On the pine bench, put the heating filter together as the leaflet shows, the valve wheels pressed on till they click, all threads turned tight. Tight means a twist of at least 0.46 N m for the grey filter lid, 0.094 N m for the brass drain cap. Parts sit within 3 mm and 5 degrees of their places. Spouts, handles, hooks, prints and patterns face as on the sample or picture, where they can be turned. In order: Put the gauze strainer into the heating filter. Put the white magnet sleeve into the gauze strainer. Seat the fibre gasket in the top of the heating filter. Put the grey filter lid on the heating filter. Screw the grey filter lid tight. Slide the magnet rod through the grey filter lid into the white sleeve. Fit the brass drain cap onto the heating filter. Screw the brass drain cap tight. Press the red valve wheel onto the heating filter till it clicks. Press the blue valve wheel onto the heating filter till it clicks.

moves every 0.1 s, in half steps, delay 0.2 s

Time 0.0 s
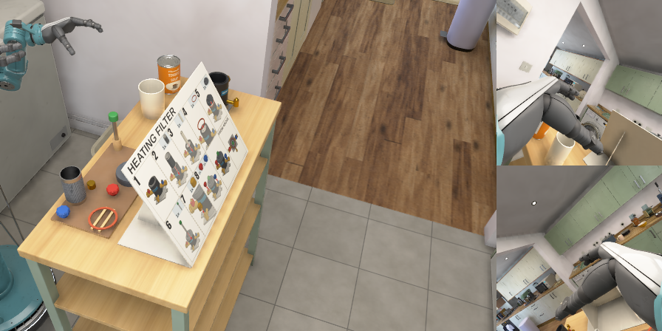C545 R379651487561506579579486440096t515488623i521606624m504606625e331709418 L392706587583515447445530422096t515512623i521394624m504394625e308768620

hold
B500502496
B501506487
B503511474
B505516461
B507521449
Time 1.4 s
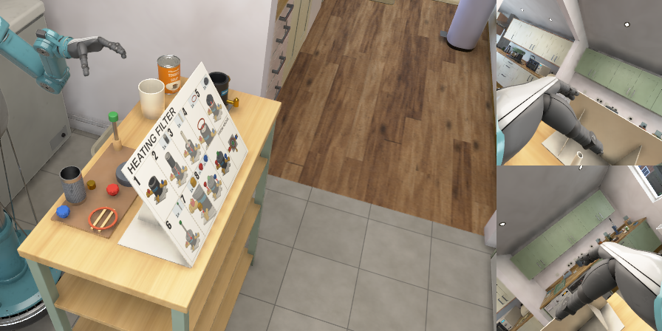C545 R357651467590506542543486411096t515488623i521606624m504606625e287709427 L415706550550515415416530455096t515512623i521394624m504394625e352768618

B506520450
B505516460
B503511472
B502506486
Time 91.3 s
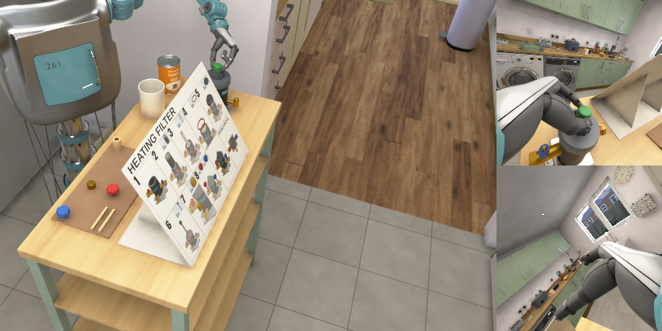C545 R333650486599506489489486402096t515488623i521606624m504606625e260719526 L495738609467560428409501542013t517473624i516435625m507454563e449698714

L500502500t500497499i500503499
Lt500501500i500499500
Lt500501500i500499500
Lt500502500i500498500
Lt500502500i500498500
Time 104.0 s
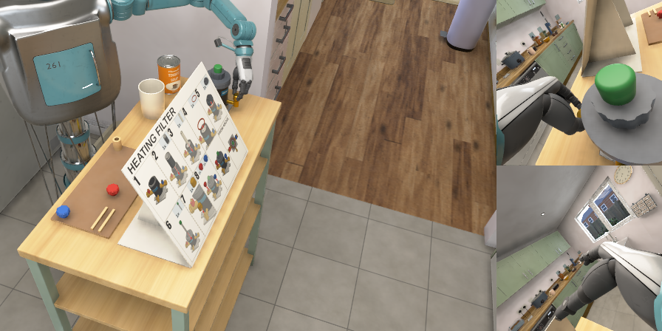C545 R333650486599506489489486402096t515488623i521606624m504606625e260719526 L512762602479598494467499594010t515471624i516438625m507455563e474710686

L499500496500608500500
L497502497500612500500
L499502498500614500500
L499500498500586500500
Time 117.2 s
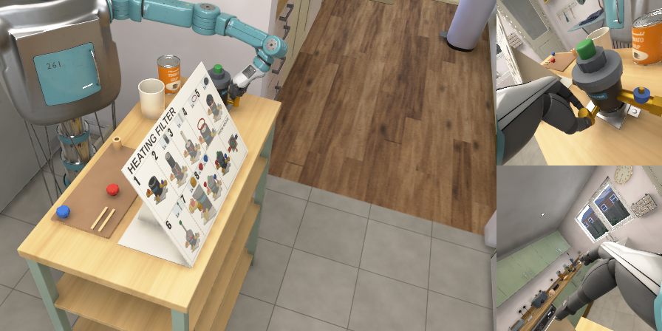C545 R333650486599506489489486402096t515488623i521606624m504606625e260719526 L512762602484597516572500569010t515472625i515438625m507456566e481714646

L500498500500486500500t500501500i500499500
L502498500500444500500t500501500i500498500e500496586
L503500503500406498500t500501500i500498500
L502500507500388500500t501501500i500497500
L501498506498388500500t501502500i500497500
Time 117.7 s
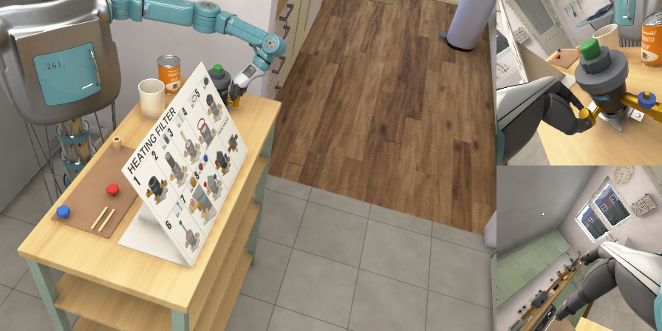C545 R333651486599506489490486402096t515488623i521606624m504606625e260719526 L512762601480597511543499590014t515475625i515436625m507456568e481714661

L501498504498394500500
L501500504498402500500t500496500i500499501m499501507
L499500504498434501500t500493500i500503501
L500500502
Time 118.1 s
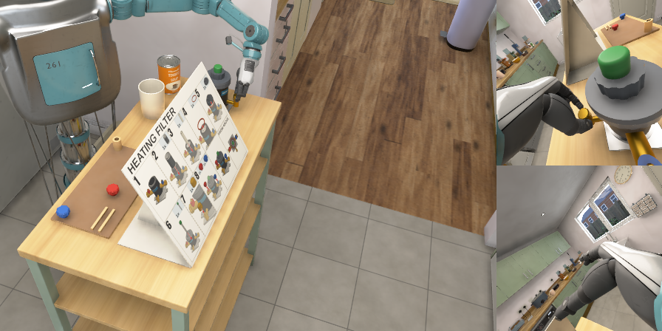C545 R333651486599506489490486402096t515488623i521606624m504606625e260719526 L512762602478598496476499597017t516476625i515433625m507456568e474710685

Lt500499500i500506500
L501502496500502500500t500500499i500507499
L501502496500530498500t500494499i500504499m500499500
L500502498500568500500t501485496i501508497m500500498
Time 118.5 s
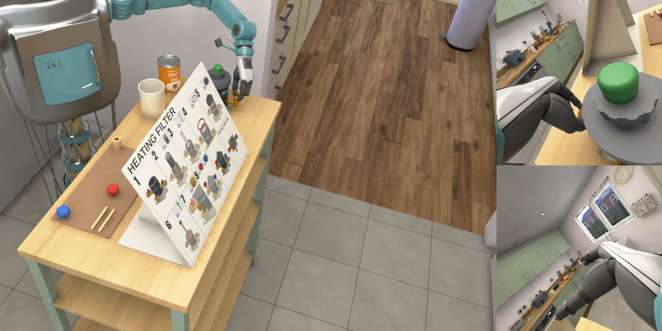C545 R333650486599506489489486402096t515488623i521606624m504606625e260719526 L512762602479597490457500590012t515473625i516436626m506457574e473709688

L499502496500594500500t501479494i502514495m500500497
L499502494500606500500t501479494i503517494m500500497e537522388
L498500493500612500500m500500497
L496500493500614500500t501481494m500500497
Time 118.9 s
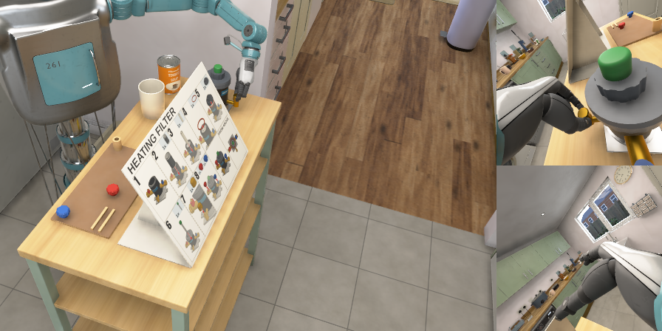C545 R333650486599506489489486402096t515488623i521606624m504606625e260719526 L512762602478597504517500599009t516471625i515437625m506457572e479713672

L495500495500592500500t500489497i501510497m500500499
L497498495502550500500t500499500i500501500m500500501
L499498498502494500500t500501500i499499500m500500502
L502498500502438499500t500501500i500498500e498496594
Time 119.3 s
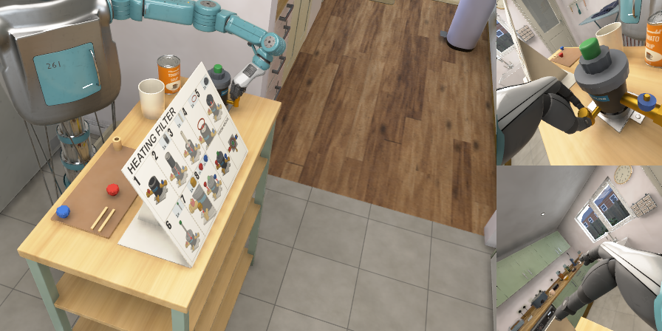C545 R333651486599506489489486402096t515488623i521606624m504606625e260719526 L512762602484597515571501570011t516473625i516437625m506456570e481714647

L503500505502400499500t500500499i500497500
L502500507500388500500t500501499i500496500
L501498506498388501500t501502499i500496500
L501498504498396501500t500502500
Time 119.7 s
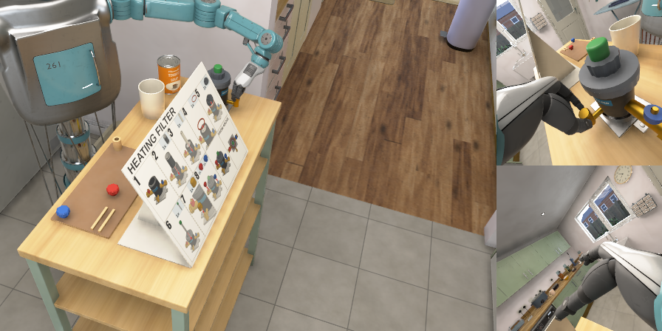C545 R333650486599506489490486402096t515488623i521606624m504606625e260719526 L512762602479597506520498598014t515475624i516434625m506456572e479713671

L501498504498408500500t500497500i500503500m500500503
L500500502498442500500t499495500i499505500
Lm500500502
Lt500501500i500505500
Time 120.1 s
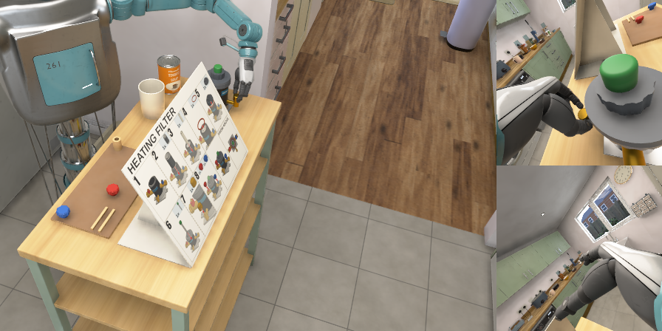C545 R333650486599506489489486402096t515488623i521606624m504606625e260719526 L512762602479597491458499591013t515474624i516435626m506457574e473709687

L502502499500506500500t501497499i501503499
L502502499500538500500t501490498i501509498m500500498
L501502496500574500500t501483496i502513495m500500497
L499502494500596500500t501482495i503516494m500500497
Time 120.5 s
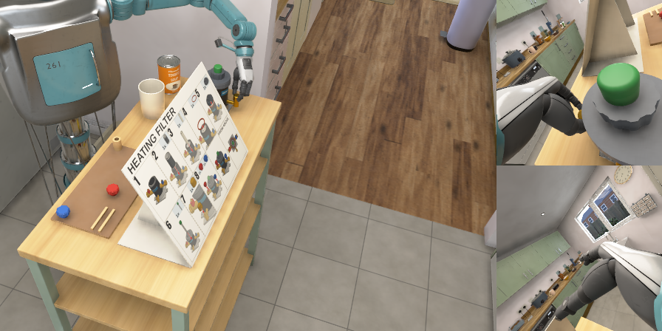C545 R333650486599506489489486402096t515488623i521606624m504606625e260719526 L512762602479597493467499594012t516473624i516437625m506456574e474710686

L499500494500606500500t501482495i503517494m500500497e536520383
L497500495500612500500i502516495m500500497
L497500495500614500500t500483495i502515495
L495500497500586500500t500492498i501508498m500500499
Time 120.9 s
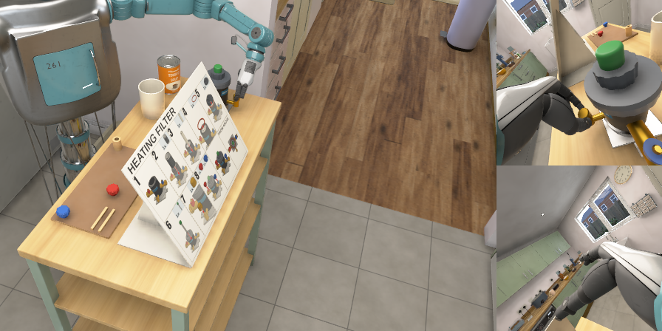C545 R333650486599506488489486402096t515488623i521606624m504606625e260719526 L512762602480597509540500592010t516472624i516438625m506456570e481714663

L497498497502540500500t500501500i501500500m500500502
L500498500502482499500t500501500i501499500
L503498503502428499500t499501500i500498500e497496608
L505500505500396500500t499501500i500497500
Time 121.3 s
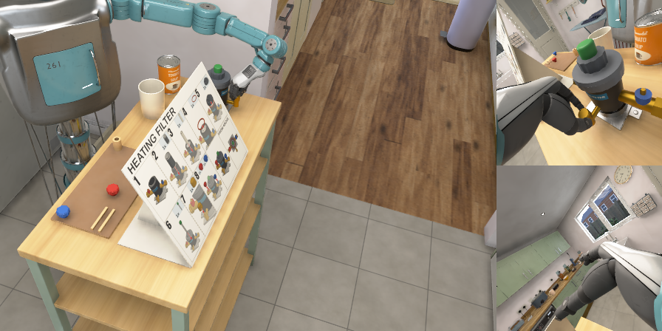C545 R333651486599506489489486402096t515488623i521606624m504606625e260719526 L512762601484597516570500571013t517474624i516438625m506456570e481715650

L502500507500386502500
L501498504498390500500i500498500
L501498504498398500500i500497500m500500501
L501500504498414500500t499495500i499503500m500500503
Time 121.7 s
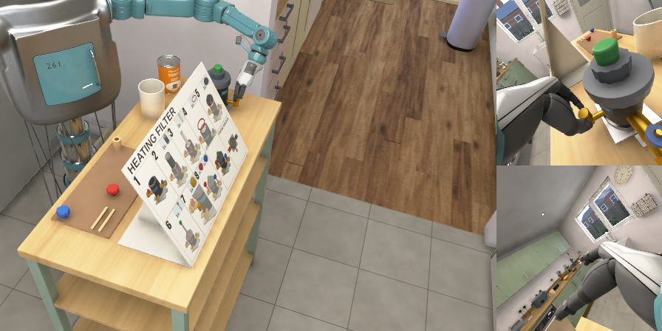C545 R333650486599506489490486402096t515488623i521606624m504606625e260719526 L512762602478597500496499600015t516476624i516435625m506456571e477712678

L500500502498450500500t499494500i499504500
hold
Lt501500500i500503500
L500502498500512500500t501493498i500505498
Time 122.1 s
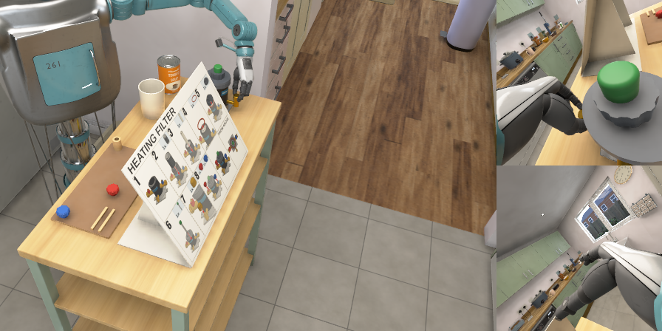C545 R333650486599506489489486402096t515488623i521606624m504606625e260719526 L512762602480597491457500590012t514473625i515436626m506456574e473709688

L501502496500546500500t502486496i502511496m500500497
L501502496500578500500t502480494i503516494
L499500494500598500500m500500497e537520406
L498500493500610500500t501482495m500500497
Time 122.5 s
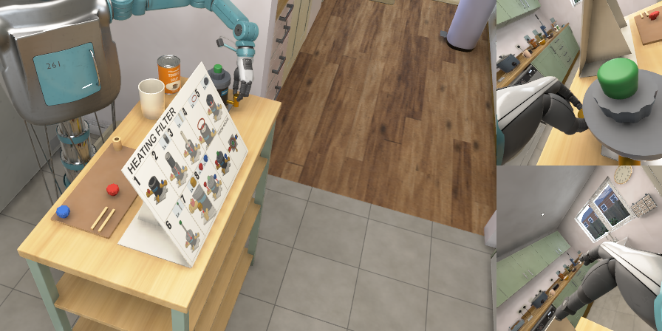C545 R333650486599506489489486402096t515488623i521606624m504606625e260719526 L512762602478597497485499599010t515472624i516438625m506456572e476711681

L498500493500614500500m500500497
L496500493500612500500m500500497
L495500495502578500500
L497500497502534500500m500500497
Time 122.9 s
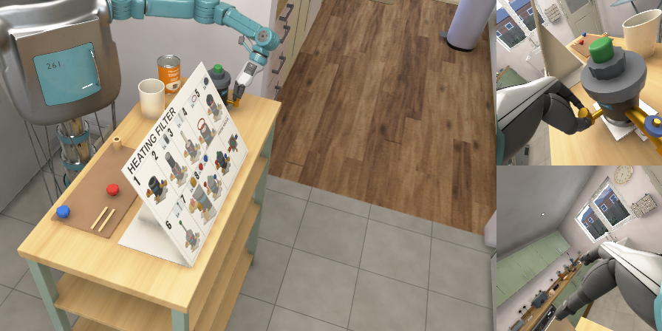C545 R333650486599506488489486402096t515488623i521606624m504606625e260719526 L512762602483598513561500579010t516472624i516438625m506456569e482715653

hold
hold
L498498500t500485496i501513496m500500498
L500498500500492500500t500494499i500505499m500500499
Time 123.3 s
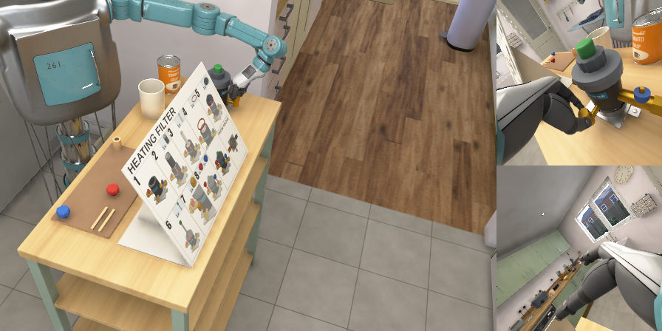C545 R333650486599506489489485402096t515488623i521606624m504606625e260719526 L512762602485598516572500569010t515472624i516438625m506456566e481714646

L502498500500454500500t501500500i500499500m500500501e502496568
L504500501500412500500t501501500i501499500
L503500505500390500500t500501500i501498500
L503498505498386500500t500501500i500498500
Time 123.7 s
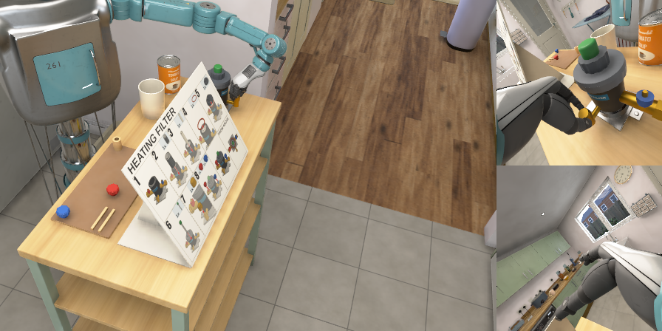C545 R333650486599506489490486402096t515488623i521606624m504606625e260719526 L512762602481597511546499589013t516474625i516437625m507456566e481714660

L501498504498392500500t500502500i500497500
L501498506498402500500t500499499i499498500m500500503
L499500504498430501500t500492499i499503500m500501508
L500500500498466501500t500493500i499503500
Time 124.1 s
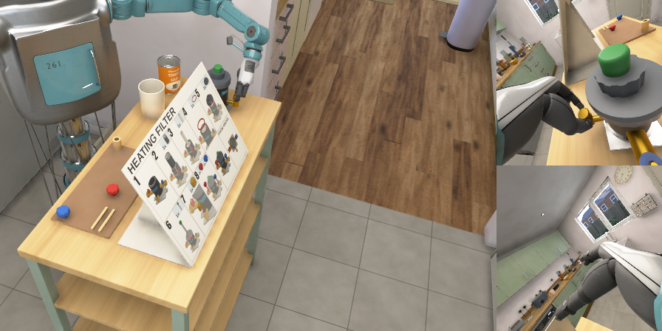C545 R333651486599506489490486402096t515488623i521606624m504606625e260719526 L512762602479598495471499596016t515475625i516434625m507456567e475710685

Lt499500500i500504500
Lt500496499
L500504498500524500500t501489497i501508498m500499498
L500504498500562500500t502482495i502513496m500500497
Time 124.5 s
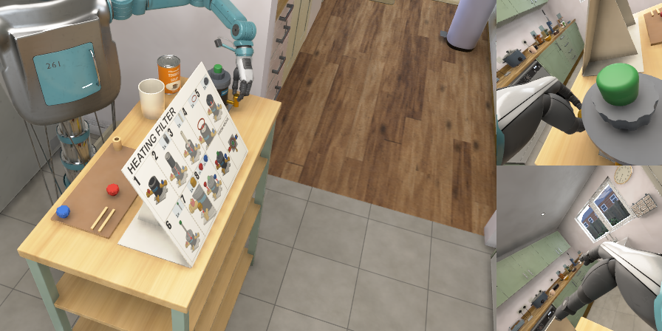C545 R333651486599506489489486402096t515488623i521606624m504606625e260719526 L512762602479597491457499590012t515474625i516437625m507457574e473709688

L501502494500590500500t502481495i502515495m500500497
L500502492500604500500i502516495m500500497e538520392
L498502493500610500500t500482495m500500497e535512369
L498502493500614500500m500500497
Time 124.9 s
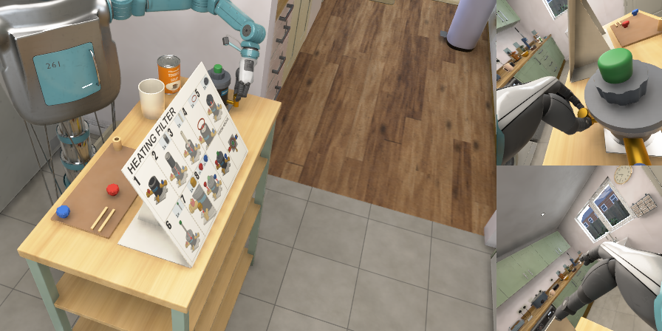C545 R333650486599506489489486402096t515488623i521606624m504606625e260719526 L512762602477597501503499600010t516472624i516438625m507457571e479713673

L497500495500602500500t500488497i502510497m500500499
L497498495500560500500t500497499i501502499m500500501
L499498498502508500500t500501500i500499500m500500502
L502500500502448500500t499501500i499498500
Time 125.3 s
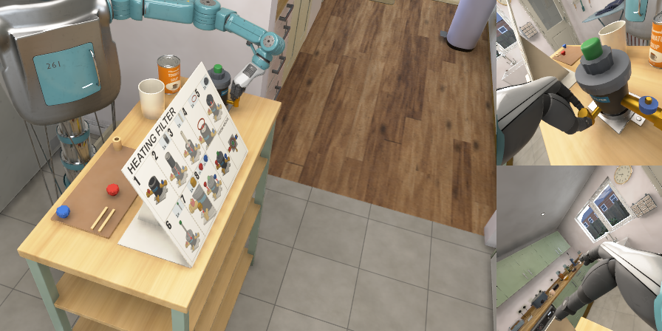C545 R333651486599506488489486402096t515488623i521606624m504606625e260719526 L512762602484598516571500571011t517473625i516438625m507456569e481714647

L503500503500406500500t499501500i499498500
L503498505500390500500t500501500i500497500
L501498506498388500500t500502500i500497500
L501498504498394500500
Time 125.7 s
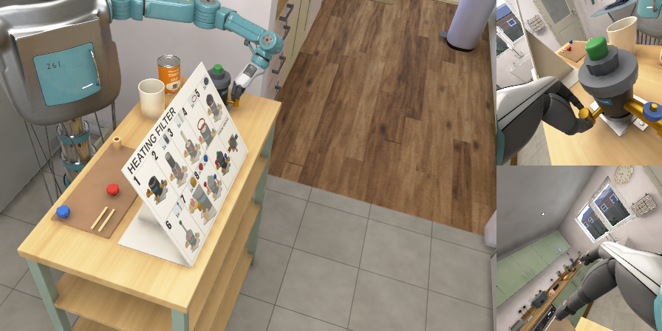C545 R333650486599506489490486402096t515488623i521606624m504606625e260719526 L512762602479597508533499594014t516475625i515436625m507456570e480714669

L501498504498404500500t499496499i500501500m499500504
L500500502498436500500t499493499i500504500
Lt499494500
L500502500498494501500t499500500i500504500m500500501
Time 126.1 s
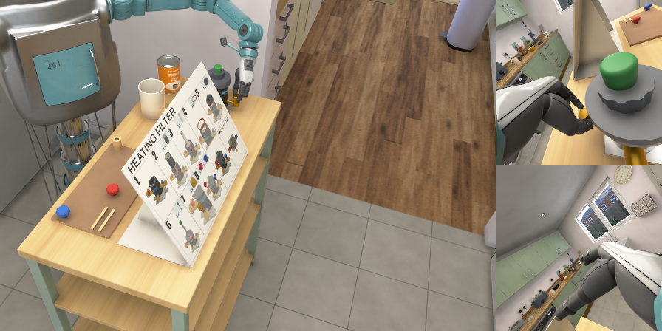C545 R333650486599506489489486402096t515488623i521606624m504606625e260719526 L512762602480598492459499591013t515474624i515435625m506457573e473709687

L500502498500502502500t500499500i500501500
L500502498502530500500t501491498i501506498m500500499
L501502496500568500500t502484496i502512496m500500497
L501502494498592500500t502482495i502516495e534518420
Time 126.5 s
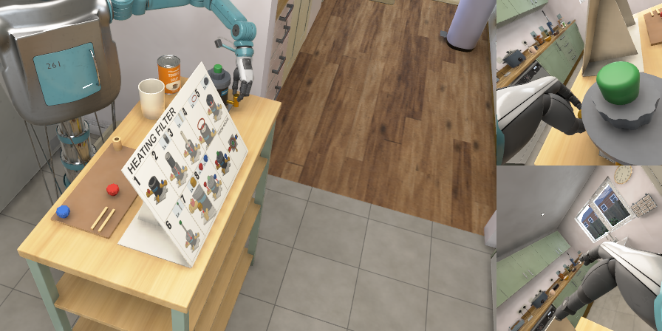C545 R333650486599506489489486402096t515488623i521606624m504606625e260719526 L512762602479597493465499594012t515473625i516437625m506457574e474710686

L499500494498606500500i502515495m500500497
L498500493500612500500i502515495m500500497
L498502493502614500500t500483495m500500497
L495500495500594500500t500490498i502508498m500500499
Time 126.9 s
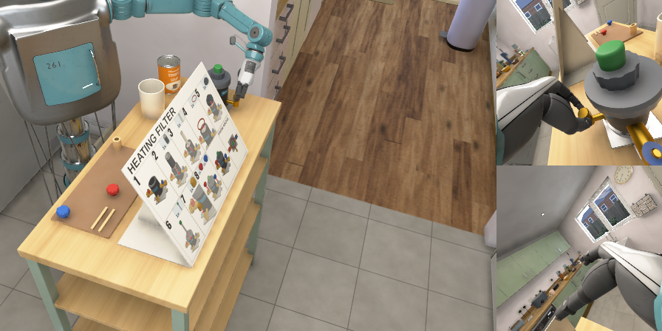C545 R333650486599506489489486402096t515488623i521606624m504606625e260719526 L512763602479597508537500593010t516472624i515438625m506456570e481714664

L497496497500550500500t499499500i500501500m500500502
L500498500502494499500t500501500i500499500m500500502
L502498500502438499500t500501500i500498500e498496594
L503498505502400500500t500501500i500497500
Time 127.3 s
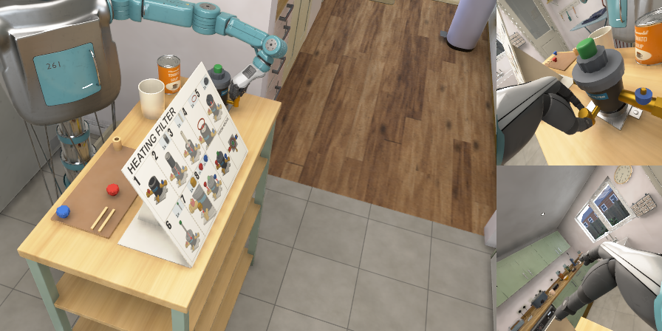C545 R333651486599506489489486402096t515488623i521606624m504606625e260719526 L512762601484597515571501571012t516474625i516438625m506456570e481715649

L502500507500386502500t500501499i499497500
L503500505498388500500t500501499i499497500
L501498504498396500500
L499498504498408500500t499496500i500502500m500500504
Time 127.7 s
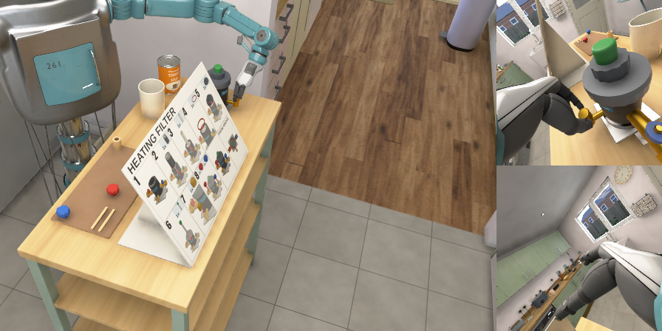C545 R333650486599506489490485402096t515488623i521606624m504606625e260719526 L512762602478597503509499600015t516475624i515435625m506456571e478712677

L500500502498444500500i500504500
L500502500498480500500t499499500i500504500m500500503
Lt500502500i500504500
L500502498500506500500i500505500
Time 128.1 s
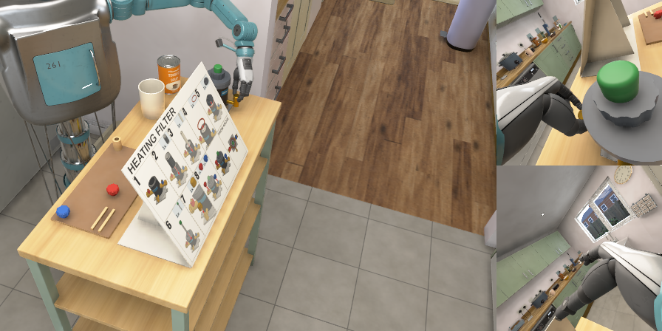C545 R333650486599506489489486402096t515488623i521606624m504606625e260719526 L512762602480598491458500591013t515474624i515436625m506456574e473709688

L500502498502538500500i500503500
L500502498502572500500t501492499i501505499m500500499
L499502496500596502500t501486497i502511496m500500497
L497502495500608502500t502482496i503516494e534520385
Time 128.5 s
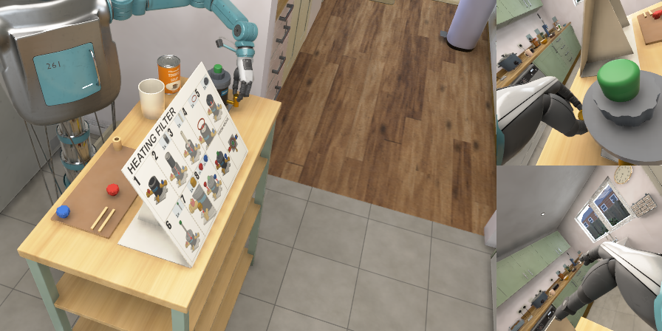C545 R333650486599506489489486402096t515488623i521606624m504606625e260719526 L512762602479598495474499597014t515476624i515438626m506456574e476711682

L497500495500612500500m500500497
L497500497500614498500t501483495i502517494m500500497
L497500497500586500500m500500497
L498500500502540500500i503517494m500500497
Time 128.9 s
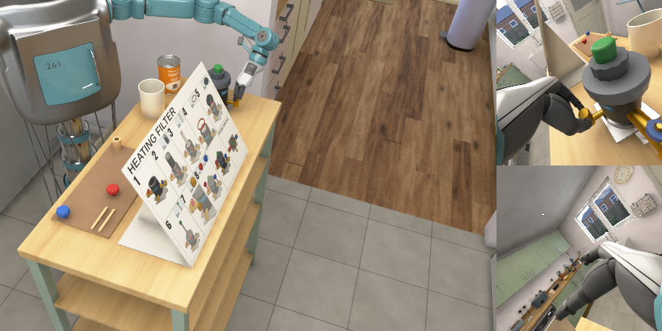C545 R333650486599506488489486402096t515488623i521606624m504606625e260719526 L512763601480597511550500587010t516473624i516439625m506456571e481715654

hold
Li503516494m500500497
hold
L500500500m500500497
